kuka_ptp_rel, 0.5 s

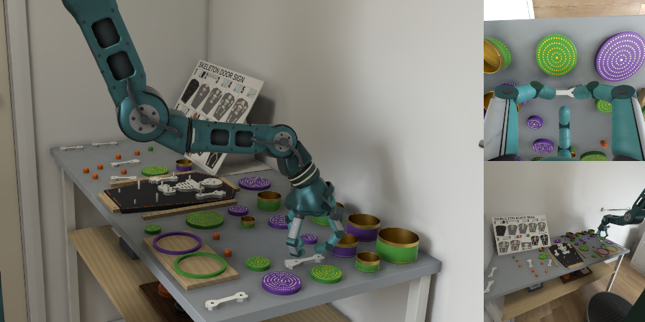R joints 10 14 70 -14 -46 -157, 513 -100 29, 0 0 -100, -89 45 0, 31, tips 0 -24 137, 21 12 136, -21 12 136. Torso joints 788. Base. Camera -103 -1114 593, 40 87 -30, 91 -41 4

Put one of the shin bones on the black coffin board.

PTP_REL {A1 0.33, A2 0.52, A3 -1.95, A4 0.03, A5 1.29, A6 0.14}
GRIP(31.2)
